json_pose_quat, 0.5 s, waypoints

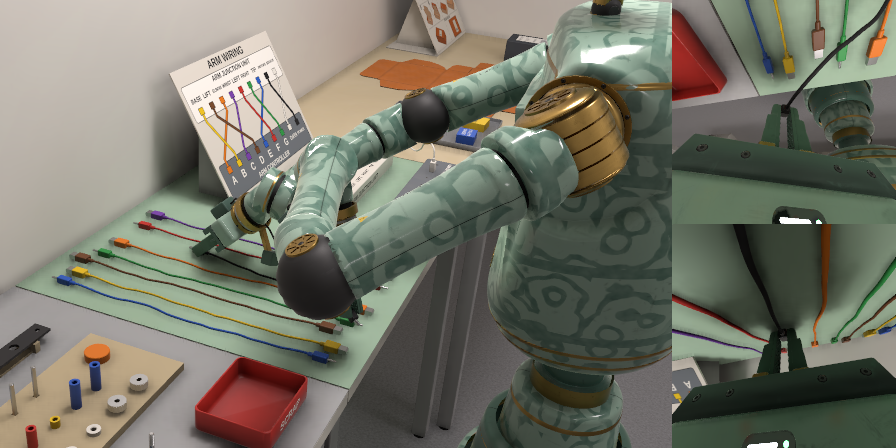R 667 0 16, 71 -6 -70, 8 100 0, 11. L 324 172 91, -31 14 -94, -44 -90 1, 11. Base. Camera 20 1123 729, 30 -84 -45, -93 -37 7
{"right": {"position": [0.667, 0.000, 0.016], "rotation": [0.389, 0.038, 0.920, -0.017], "gripper": 0.011}, "left": {"position": [0.324, 0.172, 0.091], "rotation": [0.033, -0.959, 0.222, 0.171], "gripper": 0.011}, "base": [0.000, 0.000, 0.000]}

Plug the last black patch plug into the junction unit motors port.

{"right": {"position": [0.651, -0.005, 0.071], "rotation": [0.388, -0.028, 0.920, -0.045], "gripper": 0.000}, "left": {"position": [0.355, 0.166, 0.100], "rotation": [0.024, -0.982, 0.166, 0.080], "gripper": 0.000}}
